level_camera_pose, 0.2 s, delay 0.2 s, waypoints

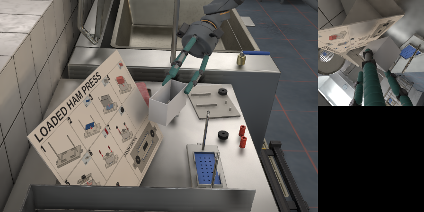R 72 501 913, -44 43 -79, 20 90 38, 65. Base. Camera 706, 3 54 84, 100 -5 0
R518625478456543421520590538065 B500500500

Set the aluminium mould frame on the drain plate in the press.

R518625478456543421520590538046 B500517500
